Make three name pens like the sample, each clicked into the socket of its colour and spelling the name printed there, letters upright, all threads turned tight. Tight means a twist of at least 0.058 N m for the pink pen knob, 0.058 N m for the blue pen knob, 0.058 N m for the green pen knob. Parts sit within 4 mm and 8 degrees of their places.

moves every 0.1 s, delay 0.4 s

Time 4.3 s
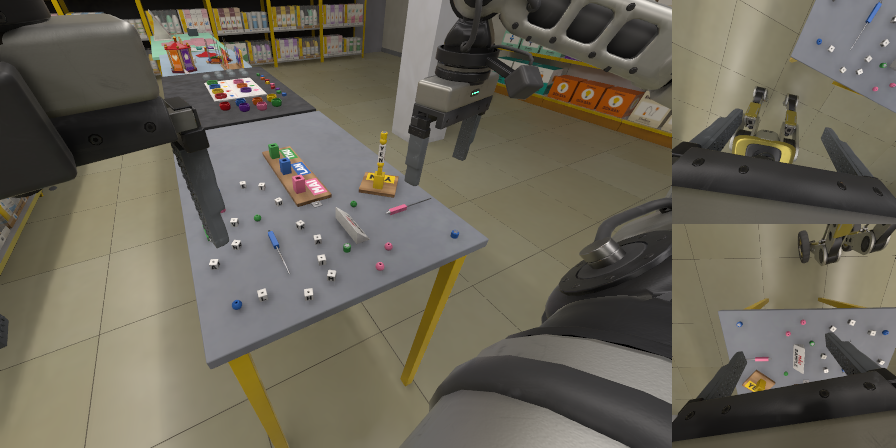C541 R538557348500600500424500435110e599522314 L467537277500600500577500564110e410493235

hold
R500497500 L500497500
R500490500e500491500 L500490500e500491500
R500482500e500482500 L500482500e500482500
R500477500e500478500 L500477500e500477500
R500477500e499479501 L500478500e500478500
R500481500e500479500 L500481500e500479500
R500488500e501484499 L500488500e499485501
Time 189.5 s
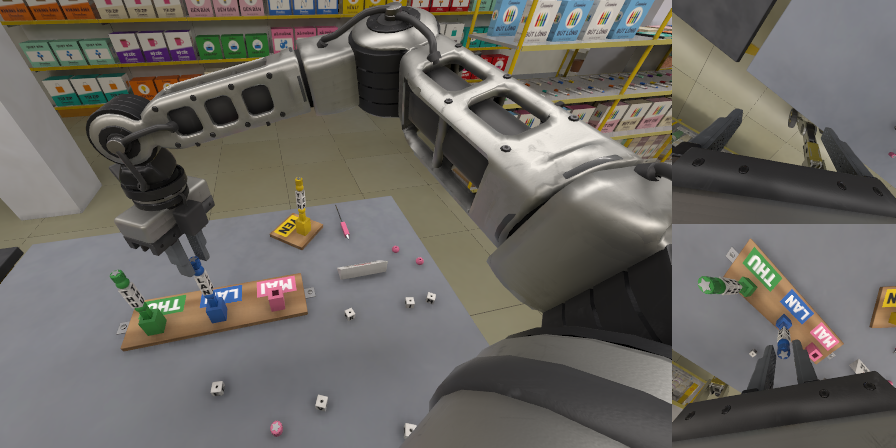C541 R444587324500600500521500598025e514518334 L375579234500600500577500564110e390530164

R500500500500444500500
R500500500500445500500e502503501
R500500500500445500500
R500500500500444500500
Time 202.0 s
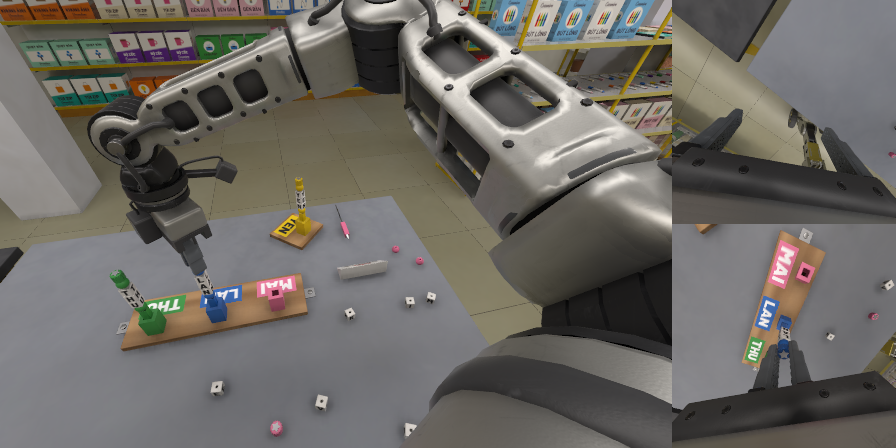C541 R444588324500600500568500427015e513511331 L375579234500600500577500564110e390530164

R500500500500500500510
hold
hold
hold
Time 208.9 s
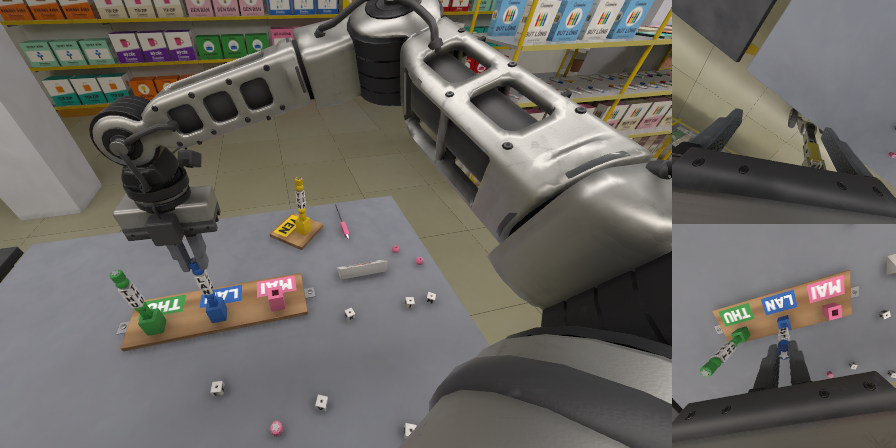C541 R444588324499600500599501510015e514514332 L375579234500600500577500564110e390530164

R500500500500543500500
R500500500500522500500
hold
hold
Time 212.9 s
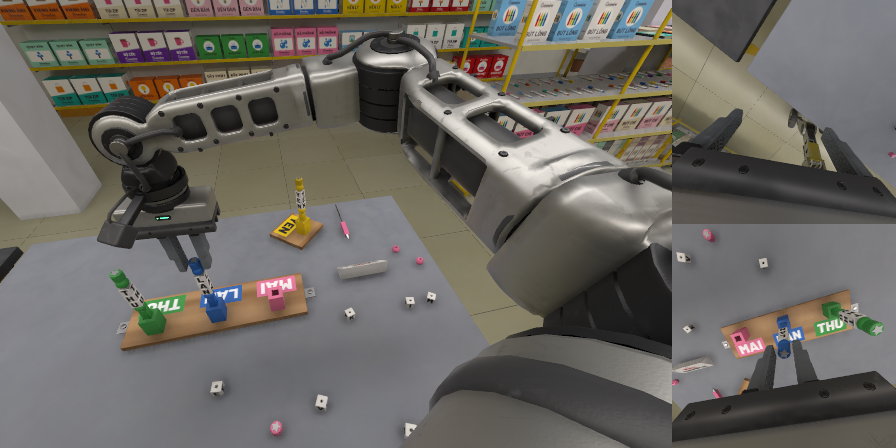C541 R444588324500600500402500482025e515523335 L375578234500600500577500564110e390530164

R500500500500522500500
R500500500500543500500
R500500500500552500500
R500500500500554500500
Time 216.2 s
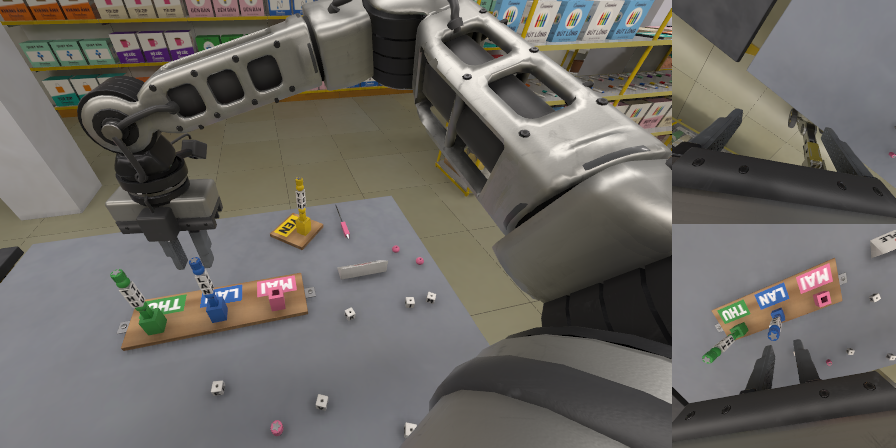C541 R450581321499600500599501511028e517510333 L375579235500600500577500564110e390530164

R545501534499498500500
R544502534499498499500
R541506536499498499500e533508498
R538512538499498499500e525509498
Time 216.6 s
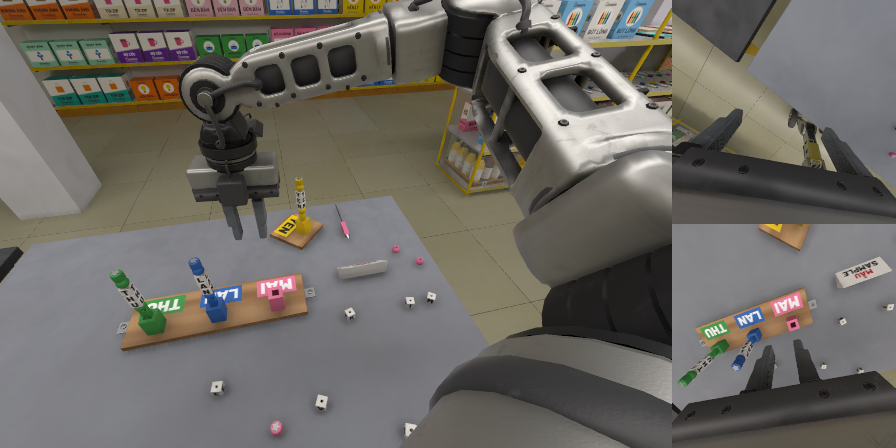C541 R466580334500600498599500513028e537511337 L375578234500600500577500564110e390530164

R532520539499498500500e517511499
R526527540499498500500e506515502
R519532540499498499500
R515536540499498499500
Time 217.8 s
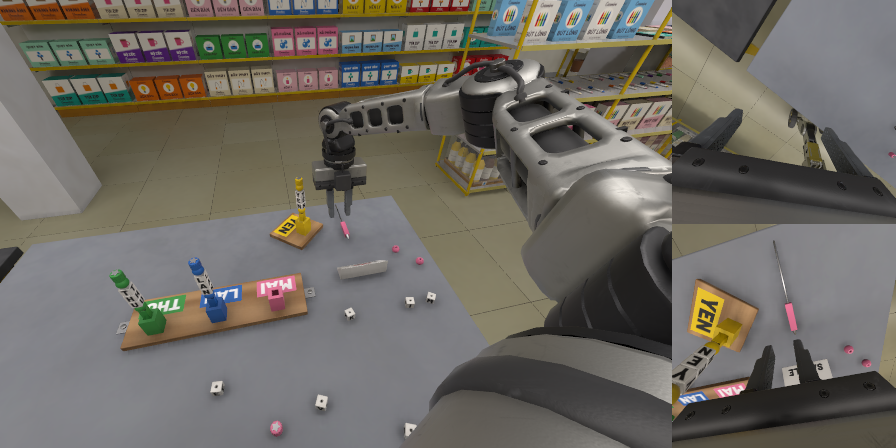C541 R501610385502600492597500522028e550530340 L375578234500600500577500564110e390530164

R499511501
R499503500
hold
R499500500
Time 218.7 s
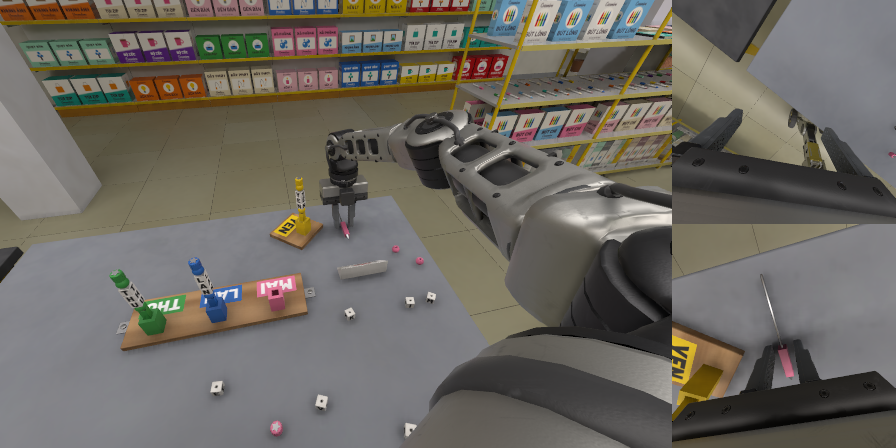C541 R504625394502600492597500524028e536545340 L375578234500600500577500564110e390530164

R500498499
R500489497503497501500
R501480494506494502500
R501478489509491503500
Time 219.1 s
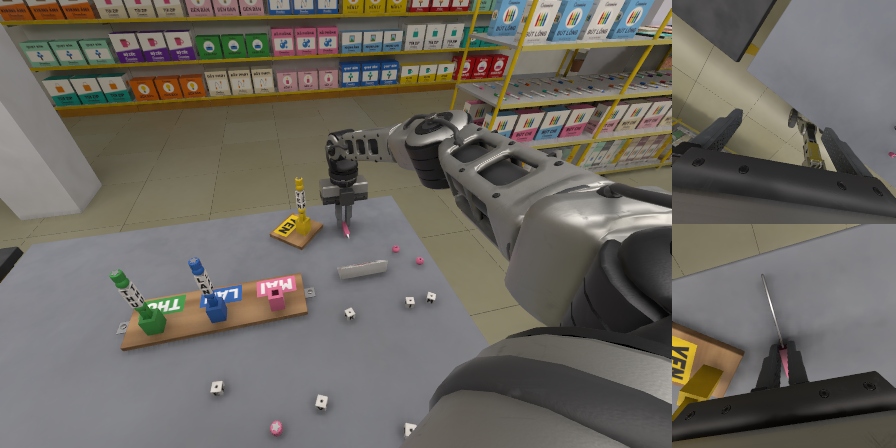C541 R504625394502600492597500524011e536545340 L375578234500600500577500564110e390530164

R501481484511488503500
R500484482512487504500
R500486482511486506500e538484491
R500487482511486506500
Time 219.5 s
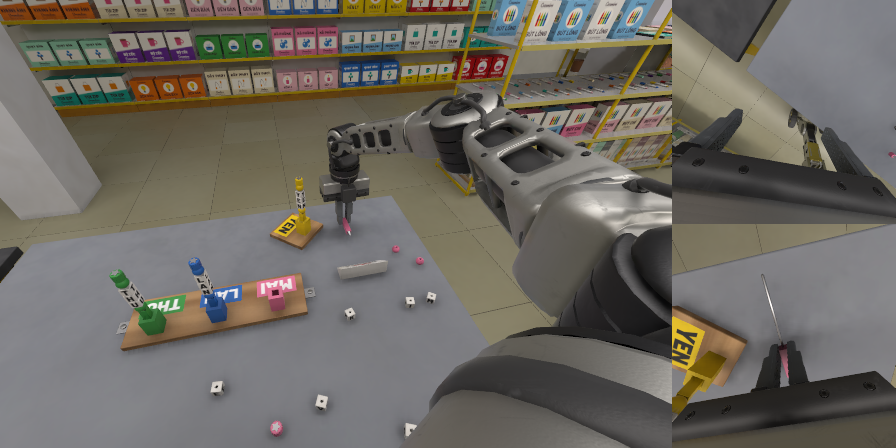C541 R504620392500600498596500530011e543539340 L375578234500600500577500564110e389530164

R499487482511486506500
R498488482511487507500
R498488481510487508500
R498487481510487509500e534508483
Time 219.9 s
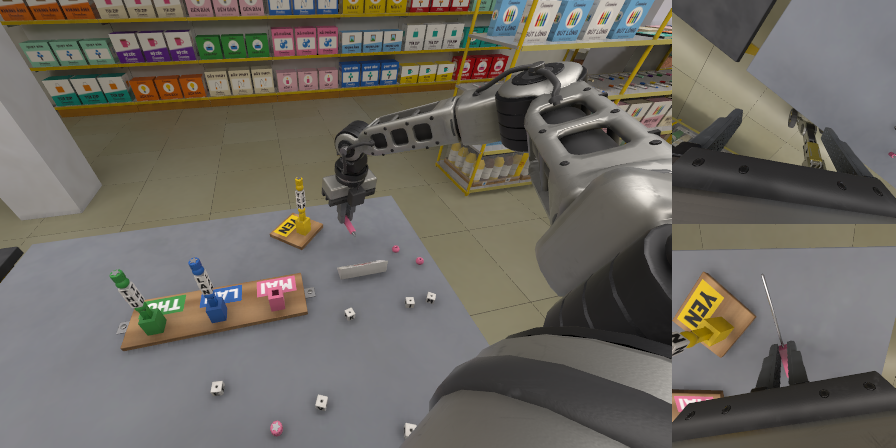C541 R504613385492599515588500548011e561531338 L375578234500600500577500564110e390530164

R498487482510486509500
R498488482509486509500
R495489482509487510500
R492490482509487510500
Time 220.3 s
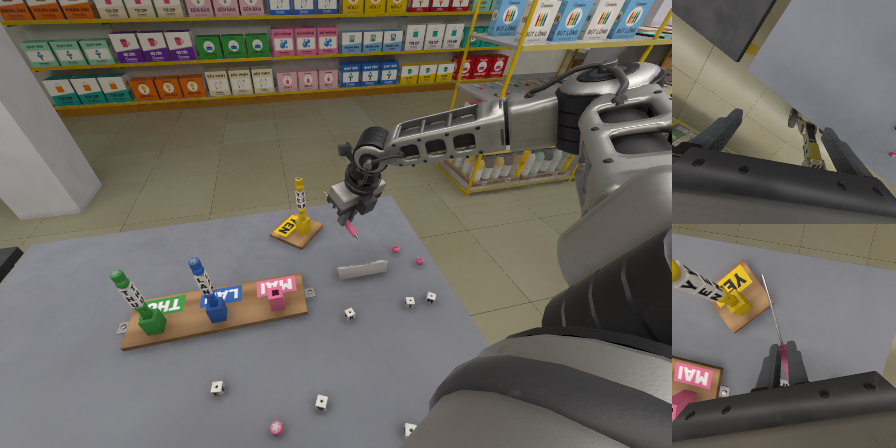C541 R504608377477593528577500564011e575529333 L375579234500600500577500564110e390530164

R490491482508487510500
R489493482507486511500
R487494482507486512500
R485495482506487512500
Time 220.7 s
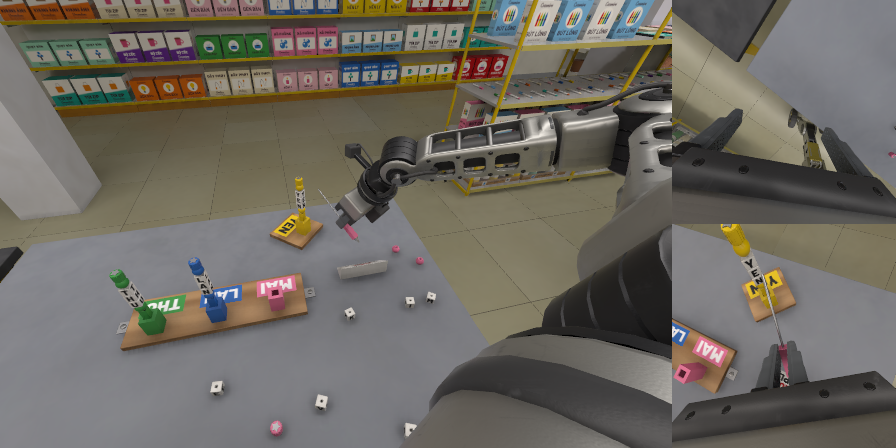C541 R502602369458584534563500578011e588533325 L375578234500600500577500564110e390530164

R483496481505487512500
R481497481505487512500
R482498482505487512500
R487499487503490509500
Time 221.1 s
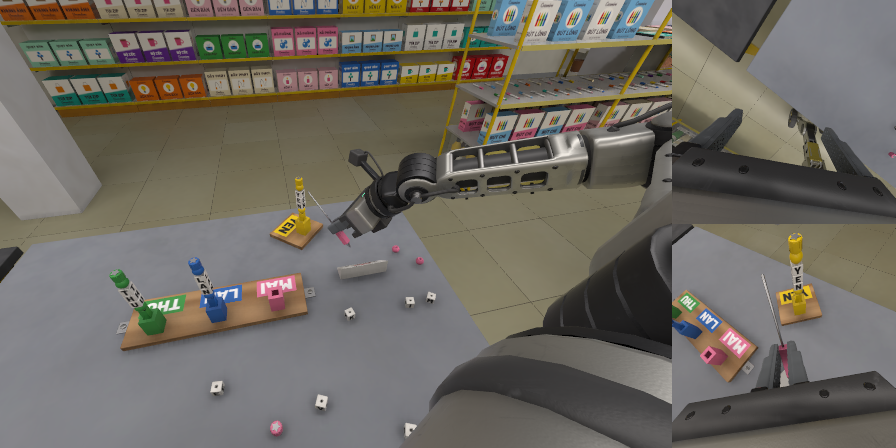C541 R497599361438572532546500589011e594535320 L375578234500600500577500564110e389530164

R492499493501494505500
R494499494501496503500
R495499494501496503500
R495500494501497504500
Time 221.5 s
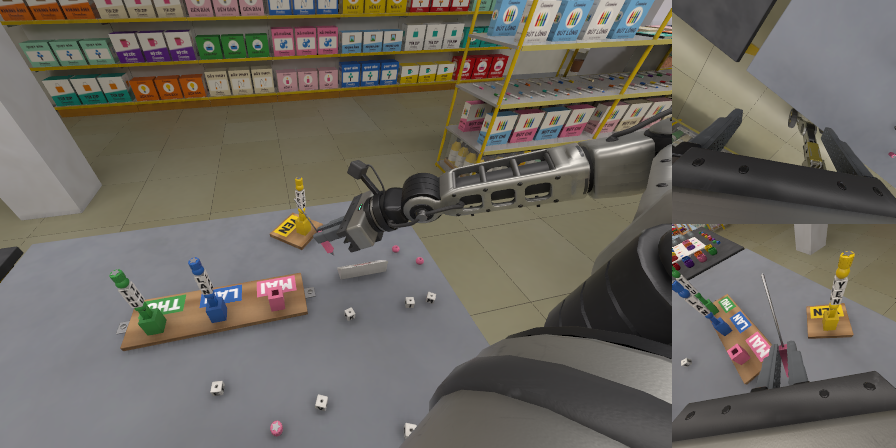C541 R490598353421558523528500596011e595536319 L375578234500600500577500564110e390530164

R495500495500497504500
R495499495500496503500
R495499495501495503500e498504500 Le499500500
R495499494501495504500e497500501
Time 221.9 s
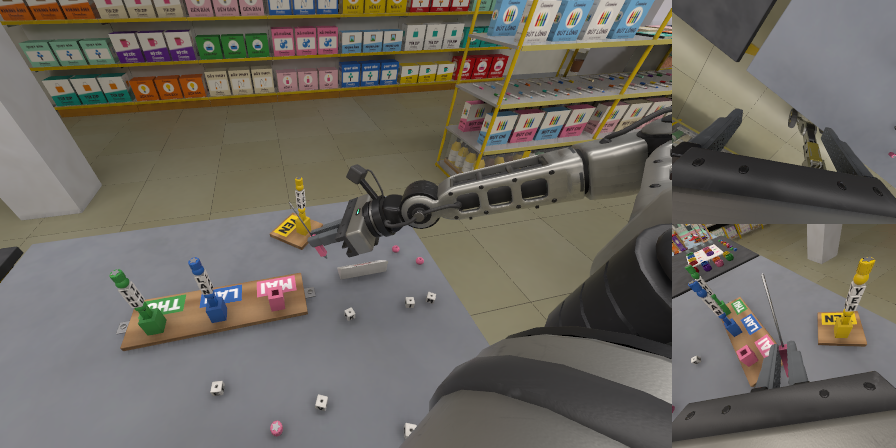C541 R487597351417553519522500598011e594536320 L375578234500600500577500564110e390530164

R494500495501496505500
R493503493501495505500
R493500493501495505500
R494498494501496505500
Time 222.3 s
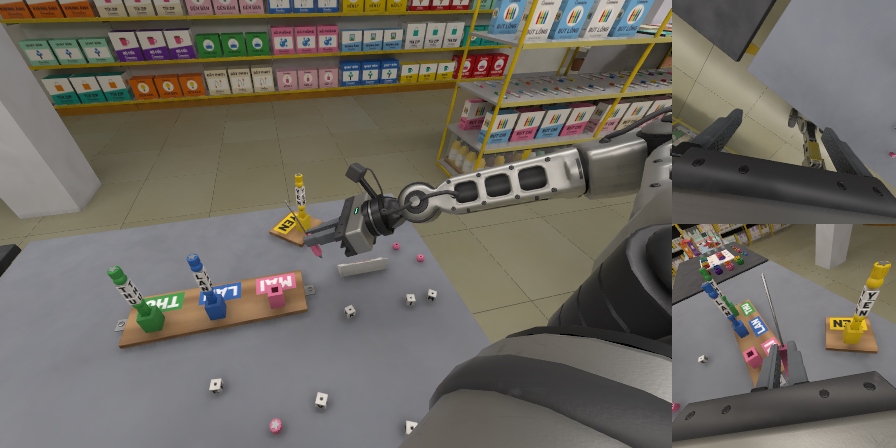C541 R485595349414549515517501599011e594537320 L375577234500600500577500564110e390530164

R494497493501495505500
R490498488501492508500e496511501
R485497483501489512500e494521501
R483497481500487514500
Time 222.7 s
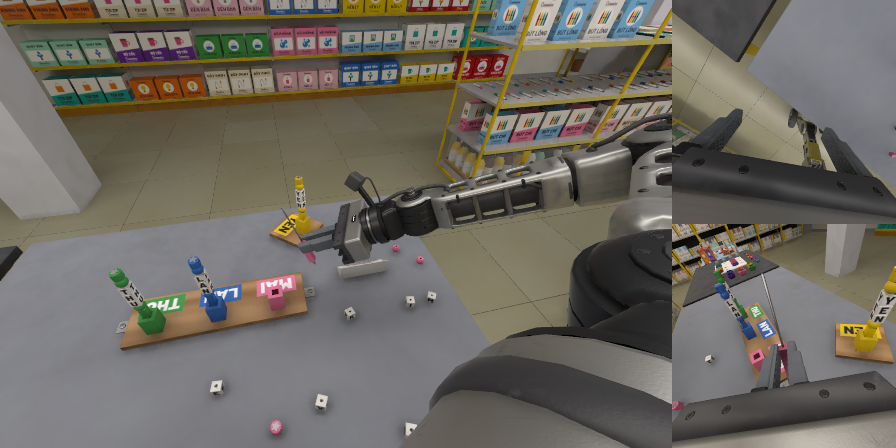C541 R483597346410543509511501599011e593538321 L375578234500600500577500564110e390530164

R483497480500487514500
R483497480499487514500
R485499481498487512500
R489505486498491509500
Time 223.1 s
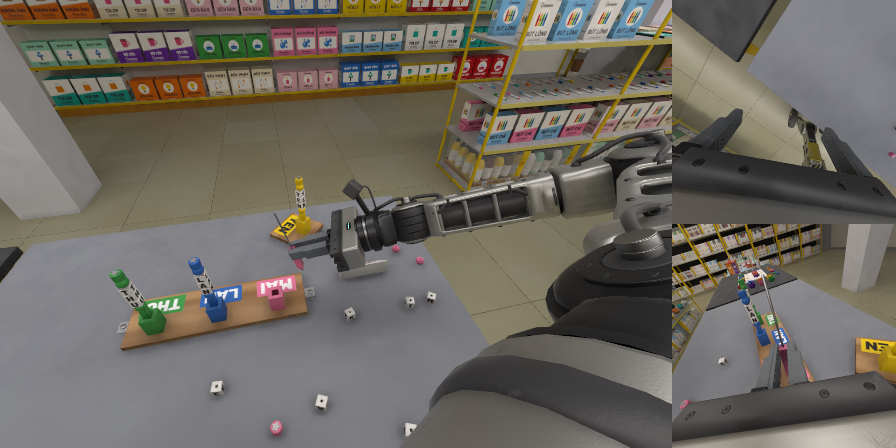C541 R478596340405531498498501600011e591544322 L375578234500600500577500564110e390530164

R494510491499495505500
R497508496
R499503499500499500500
hold
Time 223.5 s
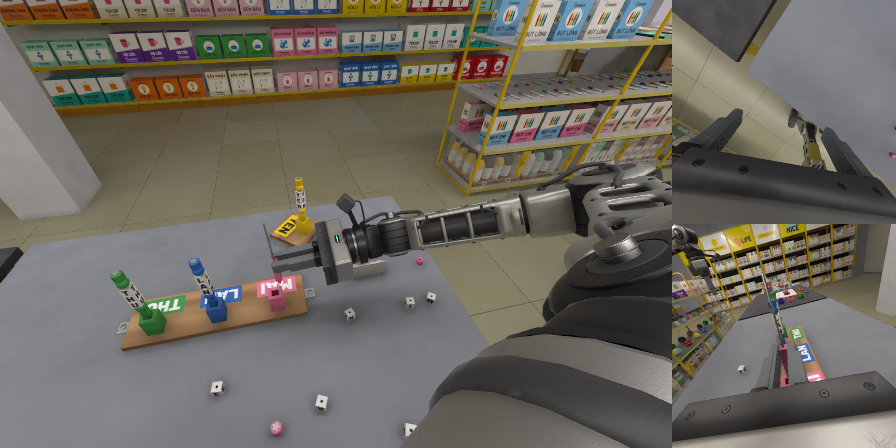C541 R471595332403512479479500598011e586554323 L375579234500600500577500564110e390530164

hold
R500503500499500498500
R500507500498500496500
R500508501498500495500
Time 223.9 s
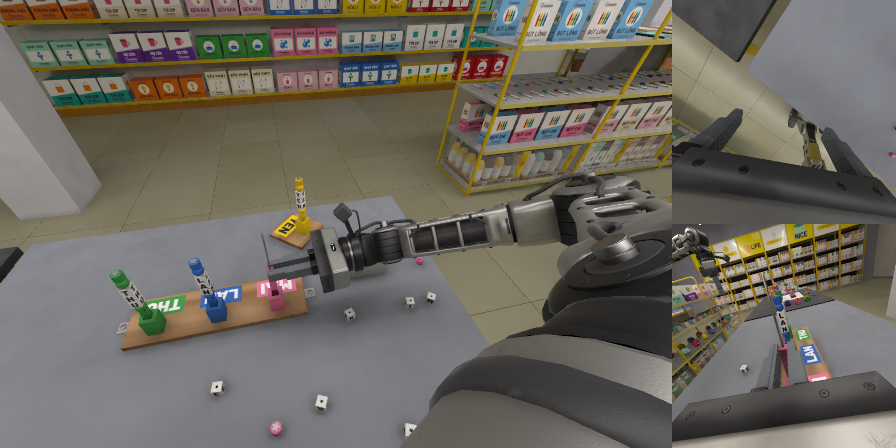C541 R470598330403509476476500597011e583558323 L375579234500600500577500564110e390530164

R499508501498500496500
R499507500499500497500
R499506500
R499504501
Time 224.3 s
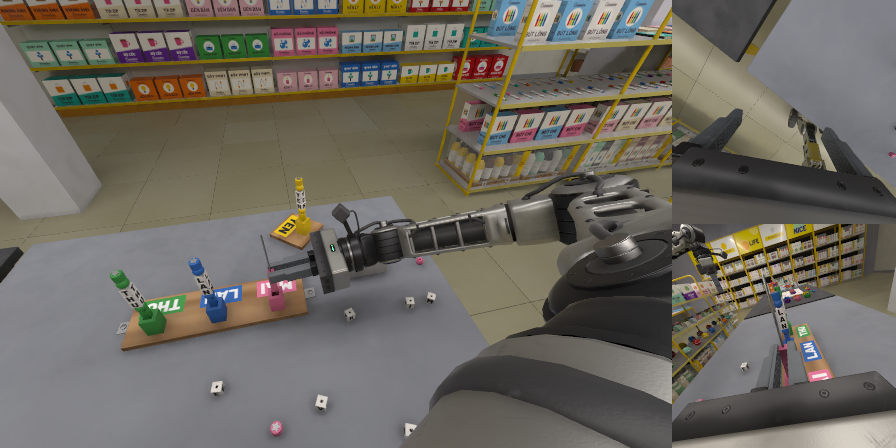C541 R470600330404512476476503597011e583558324 L375579234500600500577500564110e390530164

R498503501
R497504502
R497504502500500501500
R501503500502500504500
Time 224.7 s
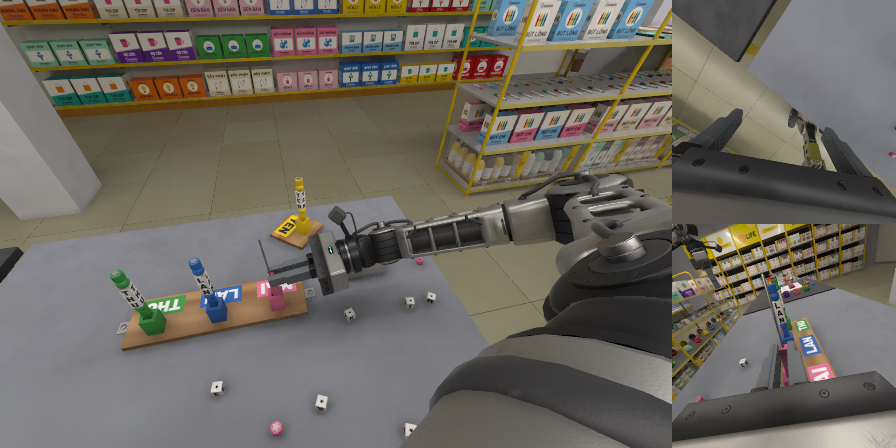C541 R470602330404515475476505597011e582558324 L375579235500600500577500564110e390530164

R503503499504501506500
R503502499503501504500
hold
hold
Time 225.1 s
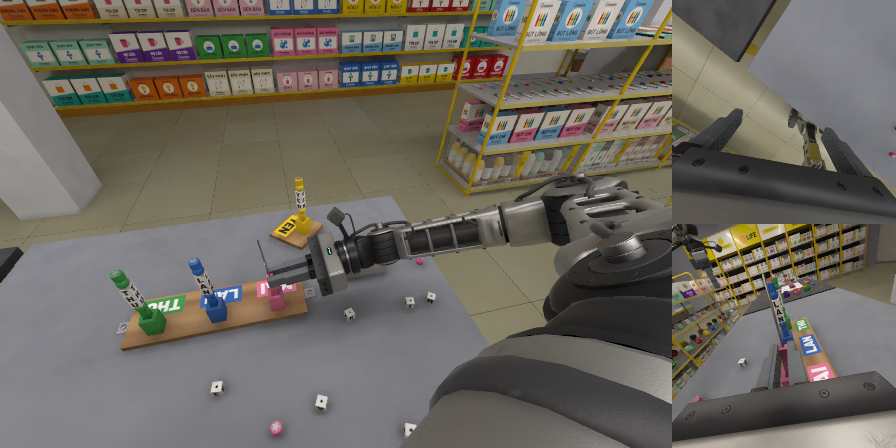C541 R469603331404514475475505597011e581559325 L375579235500600500577500564110e389530164

R501505500
R501512500
R503520500500500498500
R505524500500501496500
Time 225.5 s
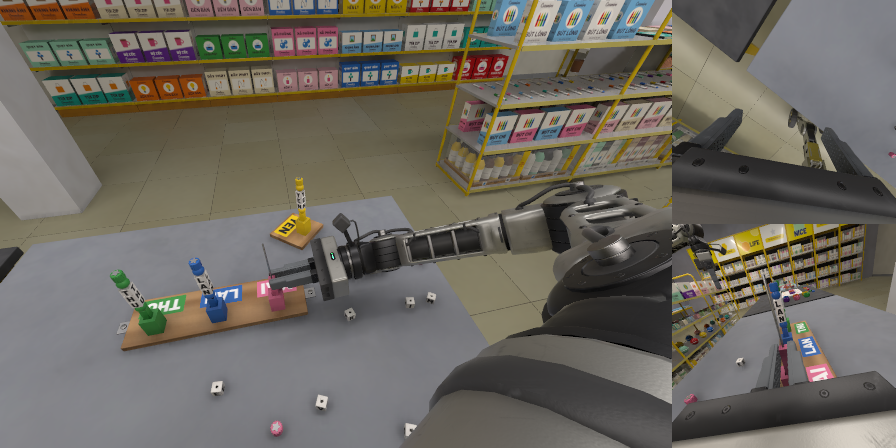C541 R470604330403510476476500597011e582561323 L375579234500600500577500564110e390530164

R507523500500502495500
R509526500499502493500
R510528500
hold
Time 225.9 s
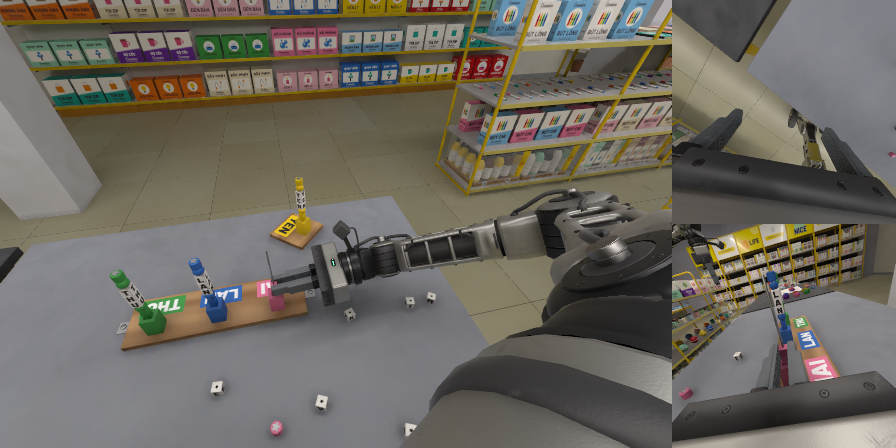C541 R470609330404510476476501597011e581564323 L375579234500600500577500564110e390530164

R509526500
hold
R508523500
R503512500500500495500
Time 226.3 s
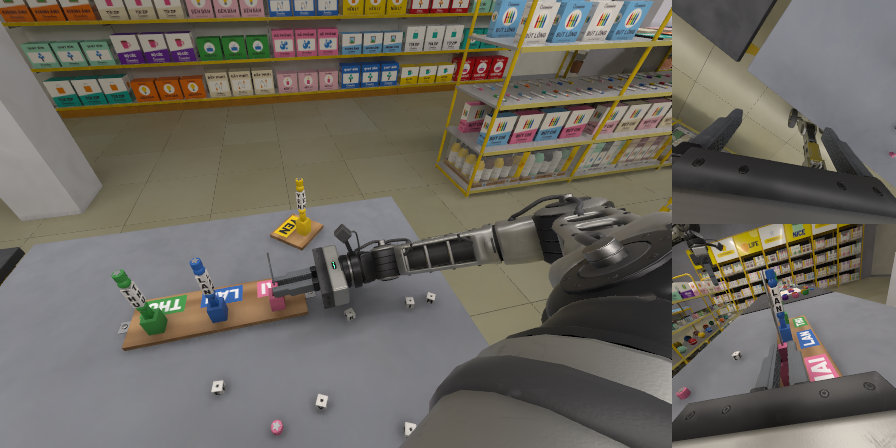C541 R470610331403509477477501597012e580566323 L375579235500600500577500564110e390530165

R499500500501499499500e498496504
R498497500501499500500
hold
hold
hold
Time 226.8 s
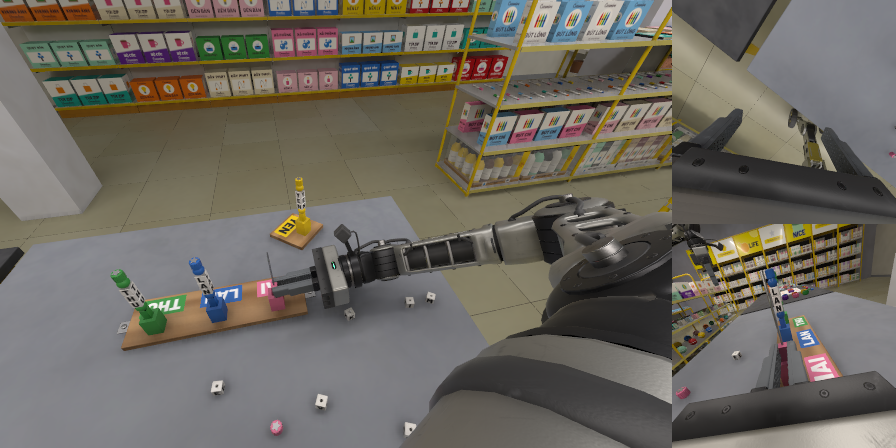C541 R470610331403509477477501597011e580566323 L375579235500600500577500564110e390530164

hold
R498497500500499501520
hold
hold
hold
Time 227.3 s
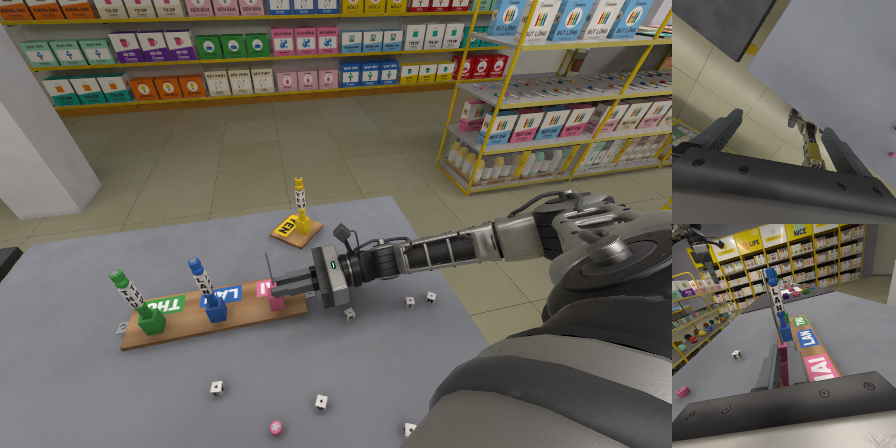C541 R470610330403510476476500597011e580564323 L375578234500600500577500564110e390530164

R503500500500500499500
R514497504500500498500
R527493510501501497500
R538492518502502492500
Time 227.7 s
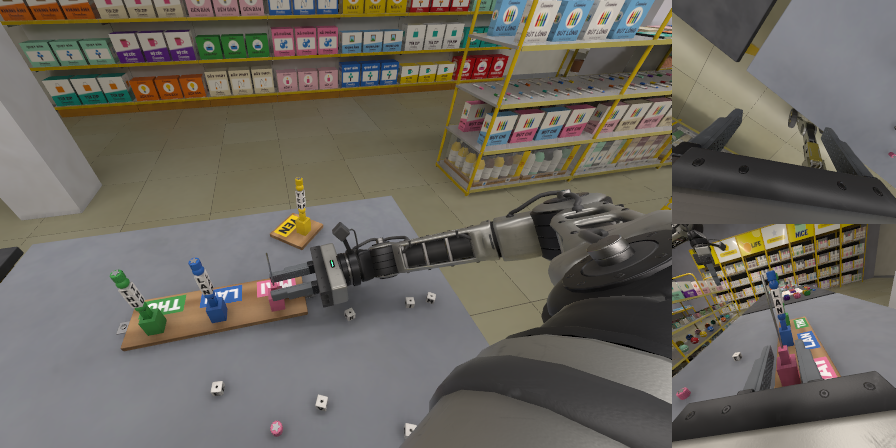C541 R470609330403509475475500597031e579564323 L375578234500600500577500564110e390530164

R545493525502502487500
R547496530503502484500
R547500531504503483500
R547502532504503482500
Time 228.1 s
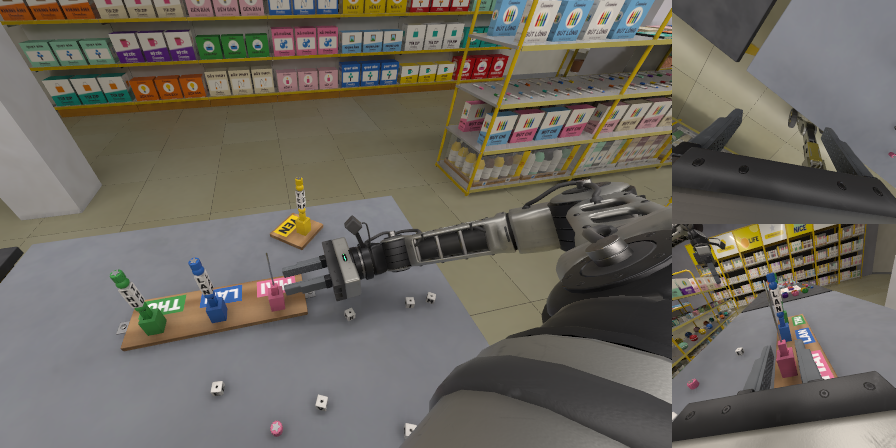C541 R478607333404513477476500597031e583560323 L375578234500600500577500564110e390530164

R548503532503503482500
R548507533503504481500
R548511532502503481500
R547515531502503482500
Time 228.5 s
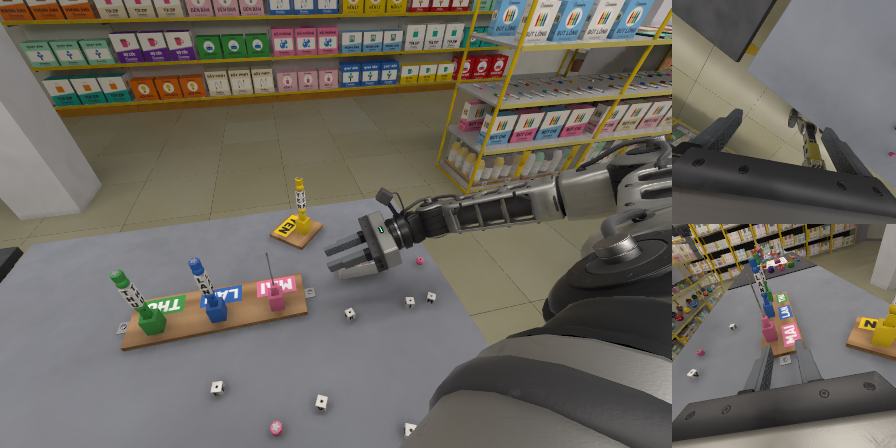C541 R498606346409537482480500598031e592545320 L375578234500600500577500564110e390530164

R545520530502503482500
R538525525502503484500
R530528519502502488500
R517527510501501493500
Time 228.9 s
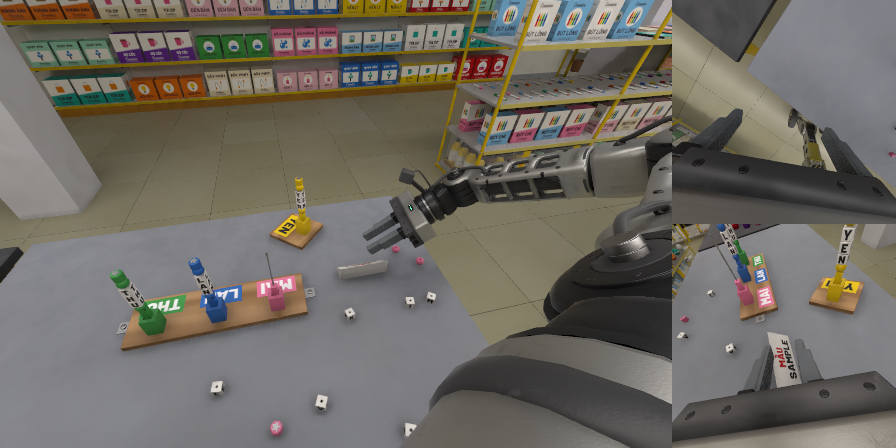C541 R515608359420558487485500599031e596537318 L375578234500600500577500564110e390530164

R506521503
R500512500
hold
hold
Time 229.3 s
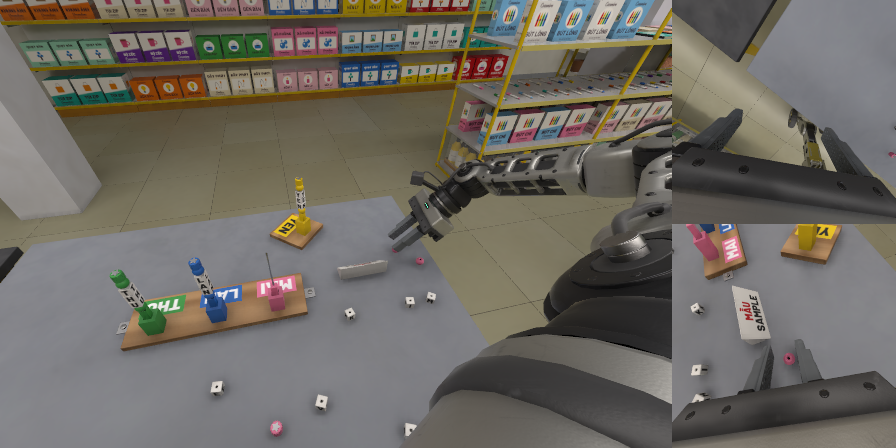C541 R532618370434575492489500599031e595539319 L375578234500600500577500564110e390530164

hold
R500500500500500500469
hold
hold
hold
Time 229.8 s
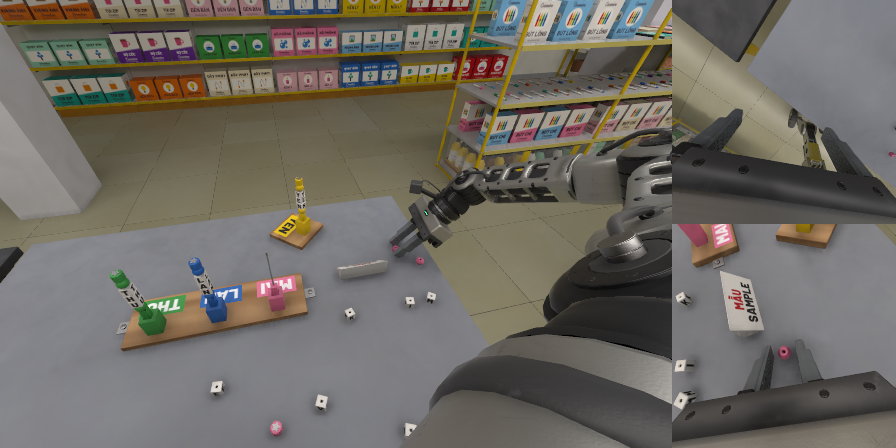C541 R534624371436577493489500599031e593542320 L375578234500600500577500564110e390530164

R496494498
R491483495
R482474490
R472470483
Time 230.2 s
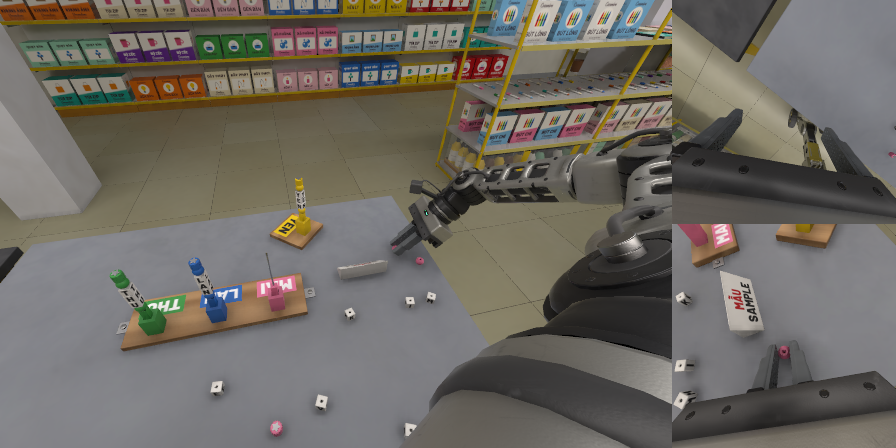C541 R534624371436577493489500599017e593542320 L375578234500600500577500564110e390530164

R464471478
R461474476
R460475475
R460475475
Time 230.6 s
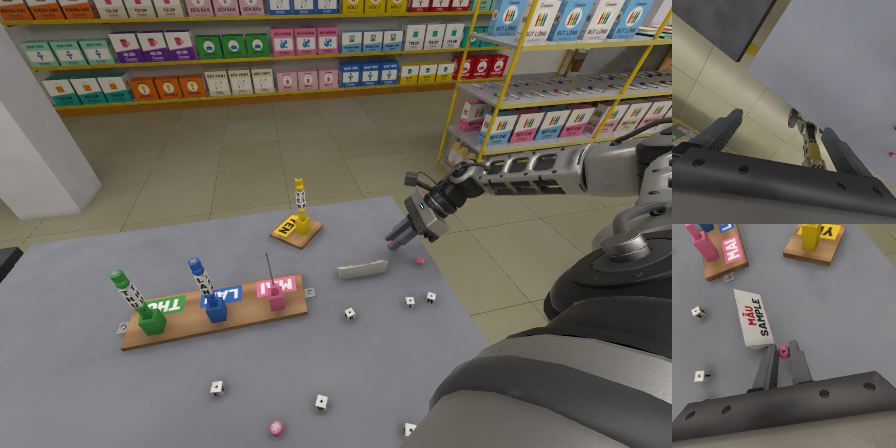C541 R530618369436577493489500599017e595539319 L375578234500600500577500564110e390530164

R460475476
R460476476
R460476475
R460476475
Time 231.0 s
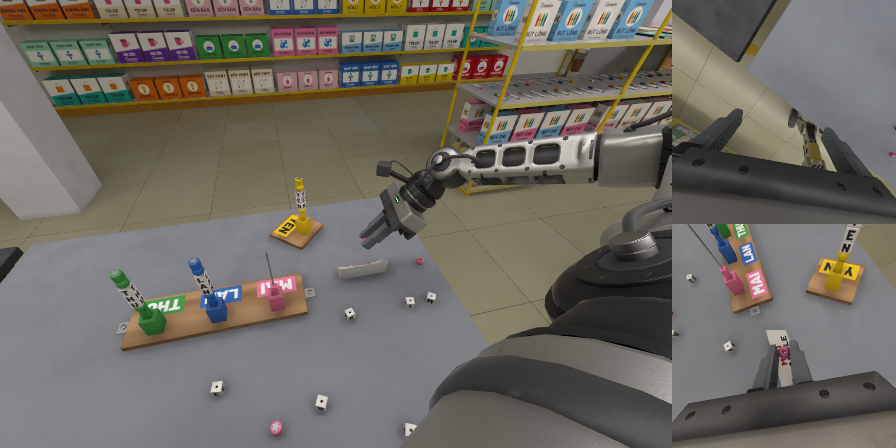C541 R512605357436577493489500599017e597535317 L375578234500600500577500564110e390530164

R460475476
R460475476e479512517
R461476476
R461477476
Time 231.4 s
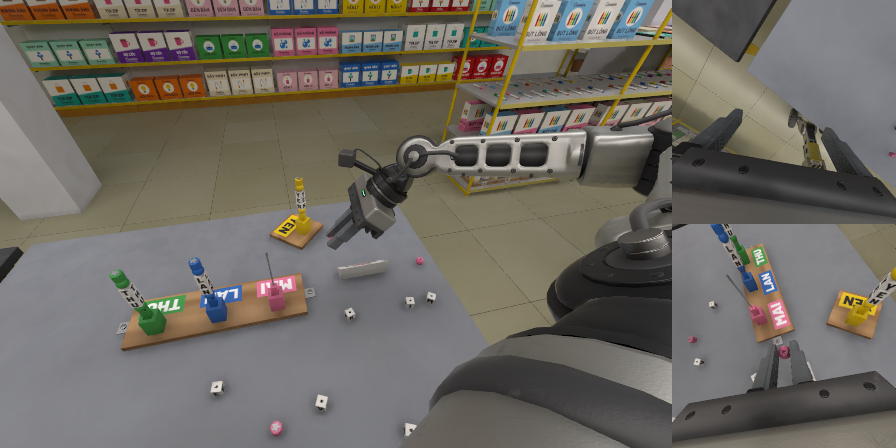C541 R495594346436577493489500599017e594537319 L375578234500600500577500564110e390530164

R468486480
R479498487
R490504494
R497503498
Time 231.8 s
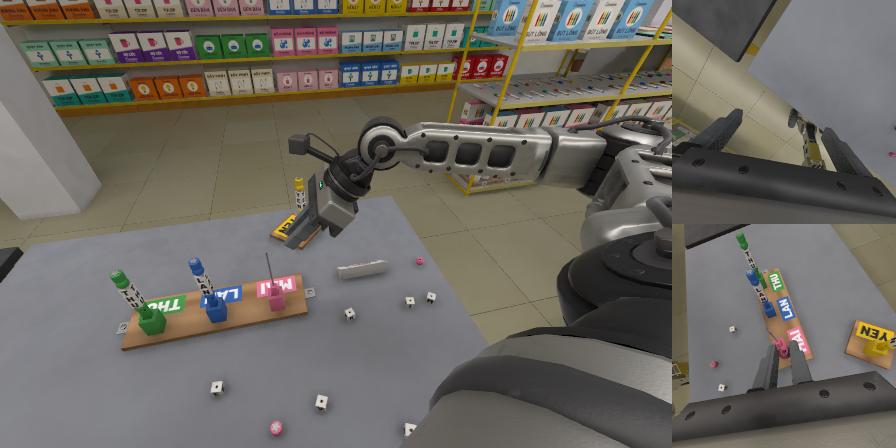C541 R478584335436577493489500599017e586543326 L375579234500600500577500564110e390530164

hold
hold
hold
R500505500
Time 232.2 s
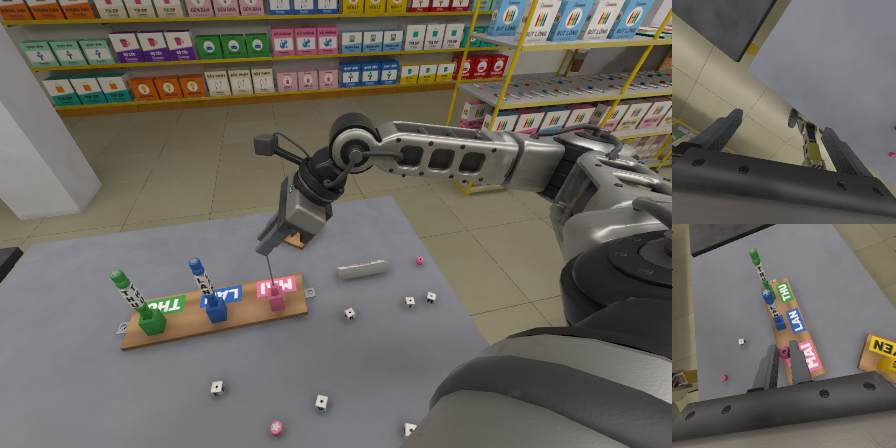C541 R470582330436577493489500599017e577547331 L375579234500600500577500564110e390530164

R500512500
R500521500
R500529500
R500535500
R500537500
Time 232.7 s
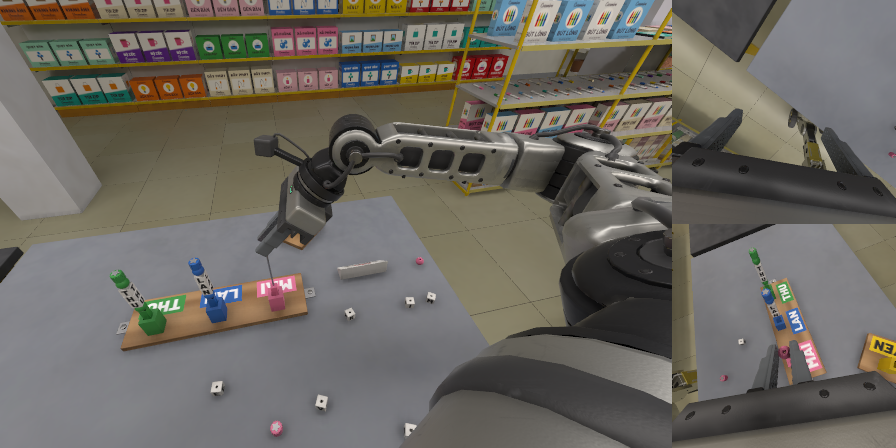C541 R470583330436577493489500599017e577548331 L375579234500600500577500564110e390530164

R500532500
R500525499
R500513500
R500504500
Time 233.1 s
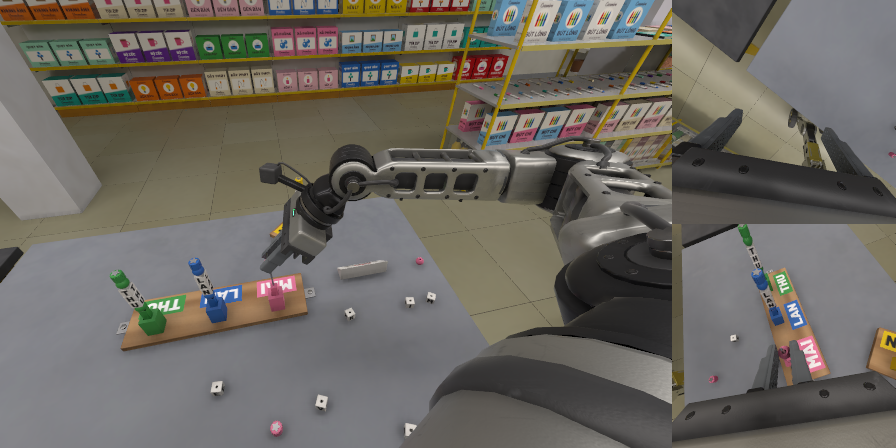C541 R470595330436577492489500599017e577551330 L375579234500600500577500564110e390530164

hold
hold
R500500500500500500514
hold
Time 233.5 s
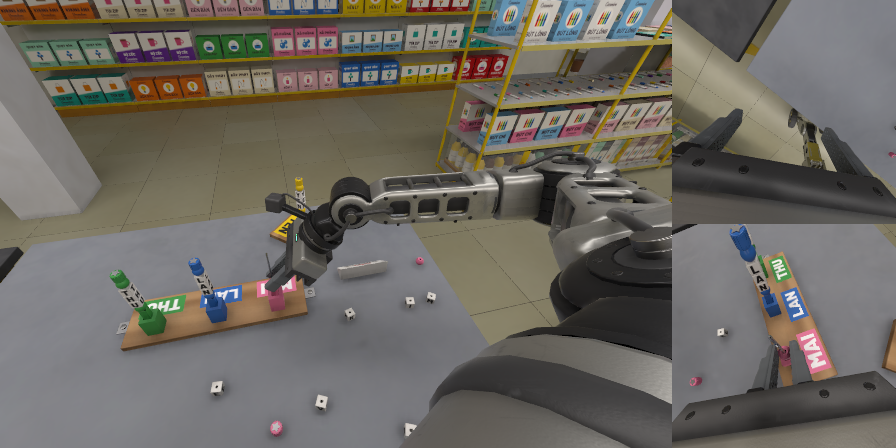C541 R470606330436576493489500599017e576555329 L375579234500600500577500564110e390530164

hold
hold
R508498500500500499500
R523494501500501497500
R539496502501502493500
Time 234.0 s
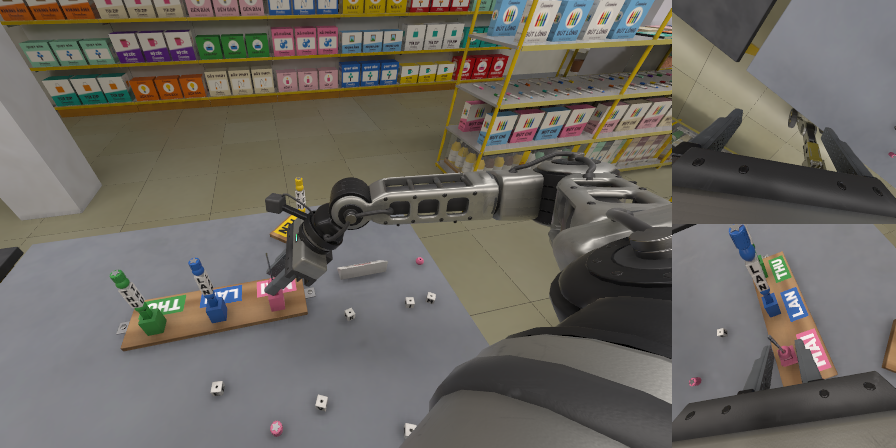C541 R470606330436576493489500599031e576555329 L375579234500600500577500564110e390530164

R551503502501502487500
R557510502501502483500
R558514502501503481500
R558516502501503481500
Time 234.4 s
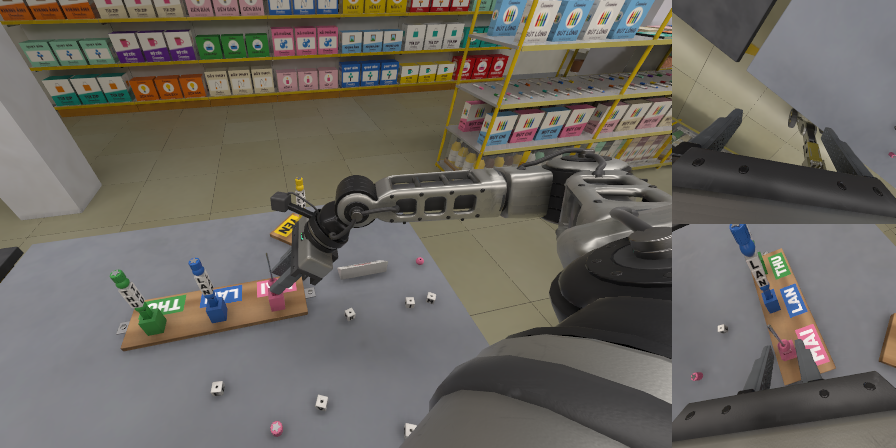C541 R474605330437578493490500599031e580552328 L375579234500600500577500564110e390530164

R558517501500503481500
R558516501500503480500
R558515501500503480500
R554517501500503482500
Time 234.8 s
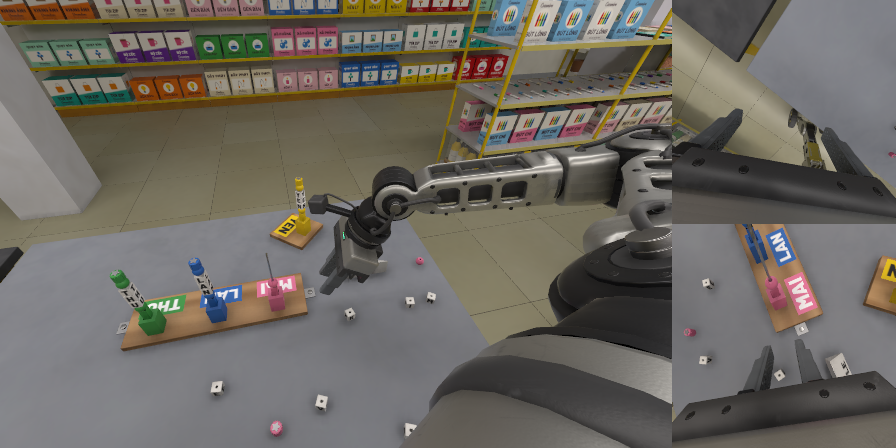C541 R497608332456590497493500600031e591542322 L375579234500600500577500564110e390530164

R547521501500503484500
R533523500500502488500
R516522500
R503516500
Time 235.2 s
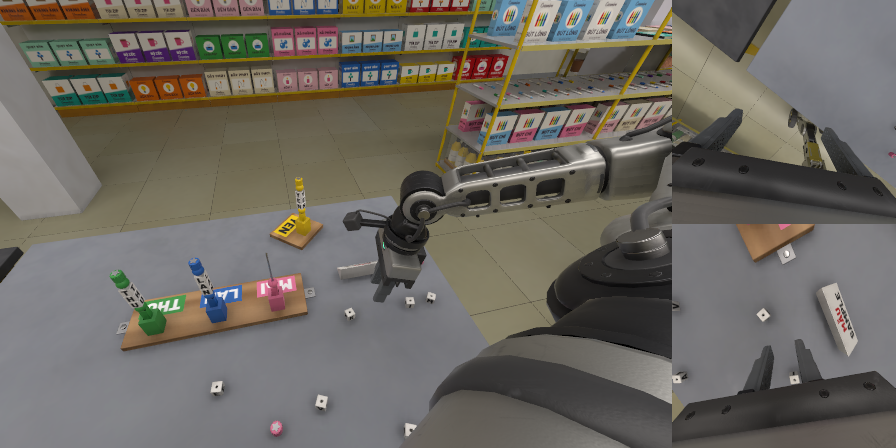C541 R522615333483599499498500600031e597535317 L375579234500600500577500564110e390530164

R500508500
R499502500
hold
hold
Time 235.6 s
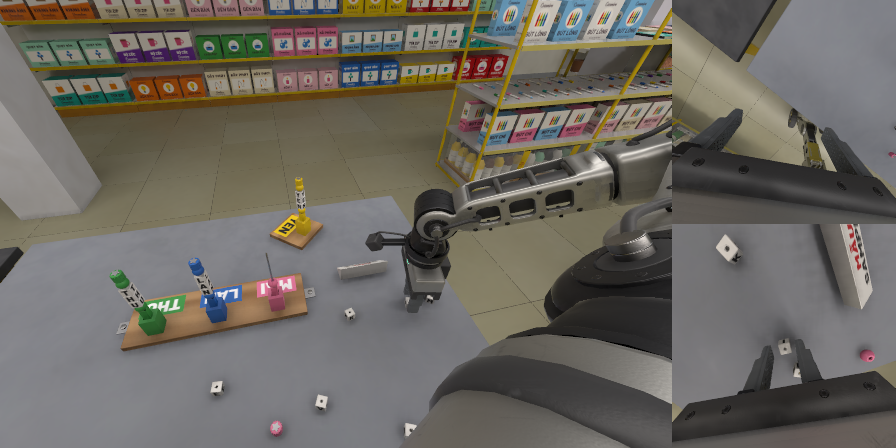C541 R537624333500600500501500600031e598534316 L375579234500600500577500564110e390530164

R499499500500500500469
hold
R500500500
hold
R497494500
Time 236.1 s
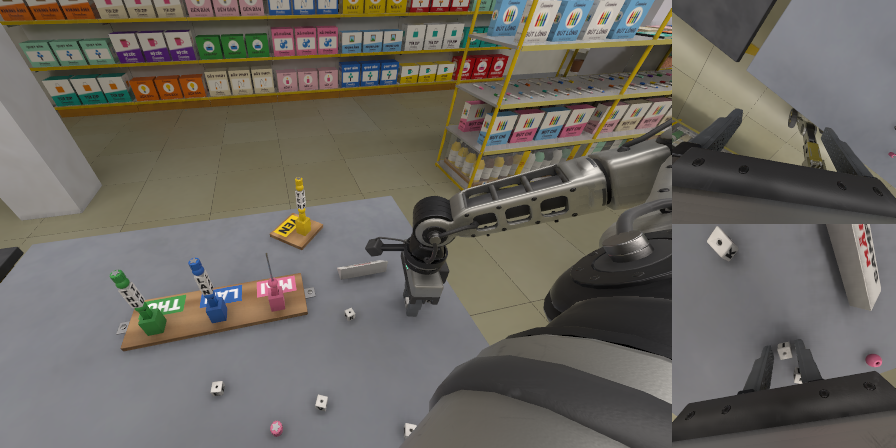C541 R537626333500600500501500600031e597535317 L375579234500600500577500564110e390530164

R490482500500499500500
R479472500500498500500
R467469499500496500500
R458469499500495500500
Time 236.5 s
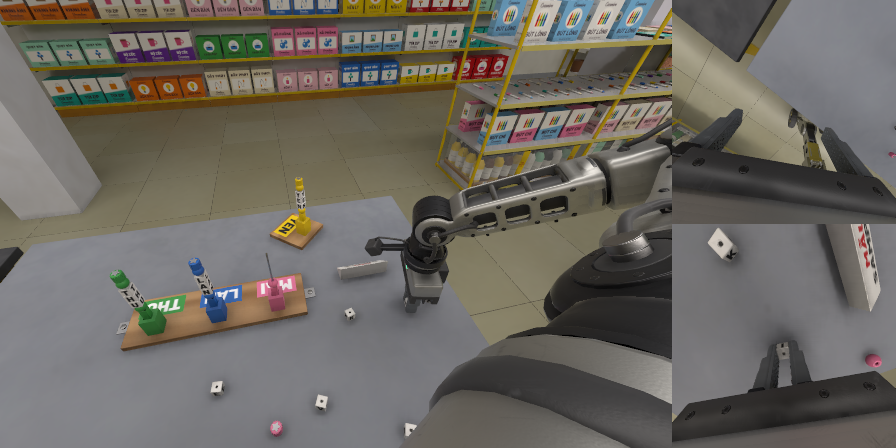C541 R537626333500600500501500600015e597535317 L375579234500600500577500564110e390530164

R454470499500495500500e472524523
R453472499500495500500e463521526
R453473499500495500500e459521525
R453473499500495500500e454517524
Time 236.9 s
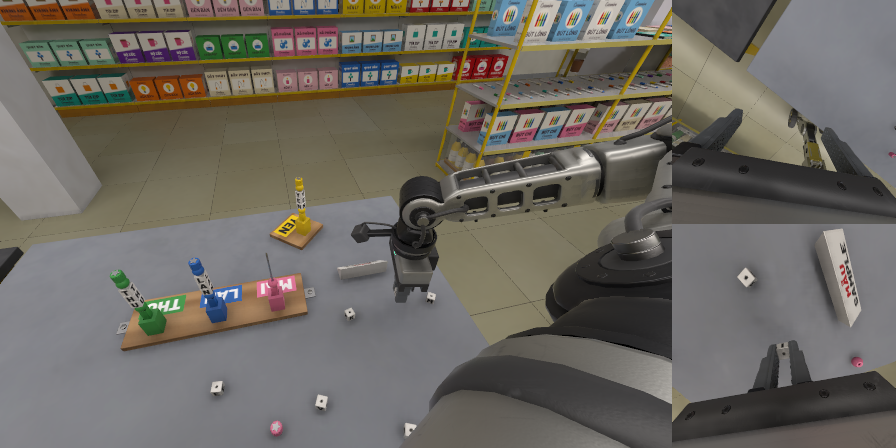C541 R528616333500600500498500600015e595537319 L375579234500600500577500564110e390530164

R454472499500495500500e452514521
R454472499500495500500e449508519
R453473498500495500500e448500517
R454473499500494500500e451487515
